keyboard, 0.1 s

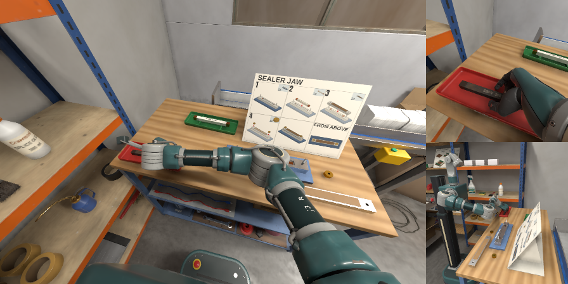R -257 496 368, -49 87 10, 18 -1 98, 18, tips 16 24 124, 16 70 125, 7 44 66, -10 42 59, -22 41 53. Base. Camera 519, 0 75 66, 100 0 0

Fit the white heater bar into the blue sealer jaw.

> z7 middle 0 -1 2 little 0 0 -1
